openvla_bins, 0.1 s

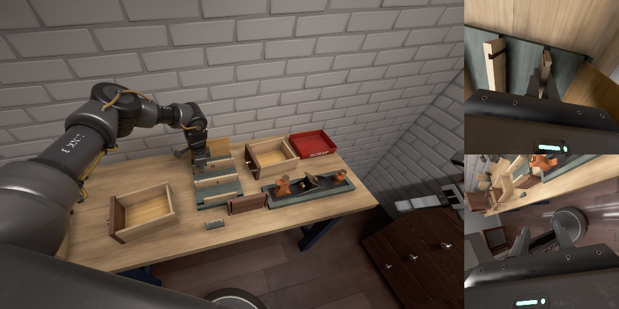R 419 127 451, -69 37 63, 72 25 65, 45. L -137 60 838, 0 67 74, -24 -72 65, 9. Base. Camera 1578, 0 -67 -74

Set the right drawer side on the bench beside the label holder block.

128 128 128 128 128 128 105 129 116 114 128 129 130 0 128 128 128
